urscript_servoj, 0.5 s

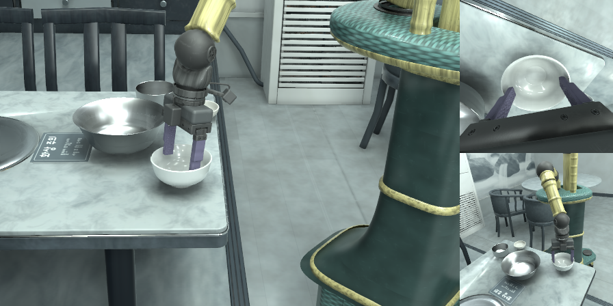R joints -67 70 21 74 -36 34 24, 191 616 64, 3 15 -99, -98 22 0, 89. Torso joints 696. Camera -617 1405 649, 58 -68 -45, -75 -66 3
servoj([-1.1621, 1.2207, 0.3673, 1.2894, -0.6197, 0.5866, 0.4262])
rq_move(49)
set_torso([0.696])

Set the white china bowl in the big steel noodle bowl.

servoj([-1.1627, 1.2208, 0.3689, 1.2865, -0.6194, 0.5895, 0.4239])
rq_move(30)
